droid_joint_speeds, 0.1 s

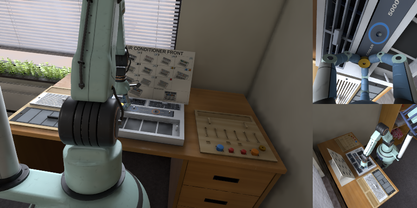R joints -9 19 123 -3 28 -164, 368 60 44, -1 0 -100, -100 9 1, 22, tips 0 -21 132, 16 9 132, -15 9 133. Torso joints 193. Base. Camera -364 -177 562, 84 7 -54, 13 -99 7

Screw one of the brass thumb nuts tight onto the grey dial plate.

[0.00, 0.00, 0.00, 0.04, -0.01, 1.77, 0.95, 0.000, 0.000, 0.000, 0.000, 0.000, 0.000, 0.000, 0.000, 0.000, 0.000, 0.000, 0.000, 0.00]
